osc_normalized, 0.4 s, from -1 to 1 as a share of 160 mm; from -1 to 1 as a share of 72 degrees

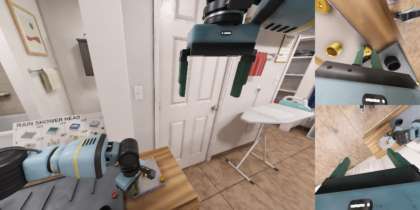R 418 -106 487, 0 0 -100, 0 100 0, 110. L 459 113 51, 0 0 -100, -87 50 0, 21. Base. Camera 179 3 545, 93 3 -36, 3 -100 0

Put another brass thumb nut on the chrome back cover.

[0.000, 0.000, 0.000, 0.000, 0.000, 0.000, -1.00, -0.001, -0.001, -0.003, -0.001, 0.000, -0.337, 0.99, 0.000, 0.000, 0.000]
